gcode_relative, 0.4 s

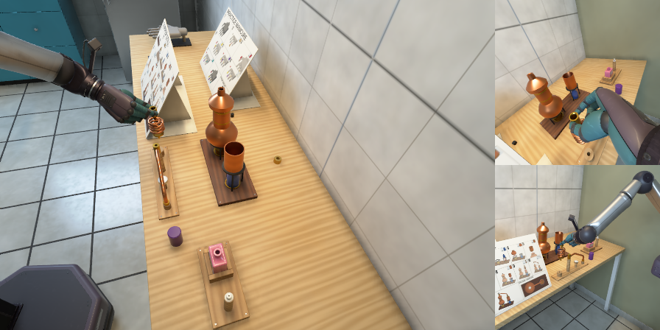R 542 414 216, 64 43 -64, 56 -83 0, 4, tips 15 34 124, 15 63 125, 6 44 67, -10 40 59, -21 40 53. Base. Camera 743 -242 724, 10 65 -75, 99 -7 8

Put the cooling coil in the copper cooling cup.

G91 G1 X65.9 Y-48.2 Z52.8 A0.0 B0.0 C0.0 S0.0
M100 (thumb) -0.9 0.4 0.4
M100 (middle) 0.0 0.0 -1.4
M100 (little) -0.2 0.4 -1.1
